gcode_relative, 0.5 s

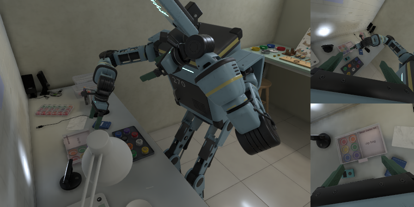R 533 -219 128, 41 -2 -91, -19 -98 -7, 110. L 400 93 479, 26 -81 -52, -86 -44 25, 110. Base. Camera 845 686 763, -53 -68 -50, -79 61 1

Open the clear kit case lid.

T1 G91 G1 X-1.7 Y-1.9 Z-9.8 A-3.9 B-0.2 C1.2 S110.0
